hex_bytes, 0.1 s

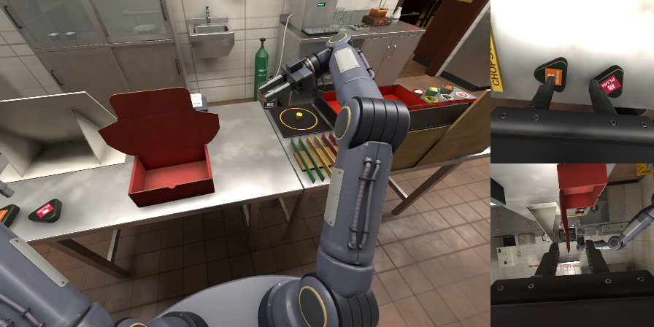R 63 288 535, -88 41 -24, 25 -3 -97, 40. L -685 453 294, 0 100 0, 98 0 22, 52. Base. Camera 548, 0 74 67, 100 0 0

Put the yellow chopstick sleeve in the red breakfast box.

800800800800800800A2F8008008008008008008768008E07FB
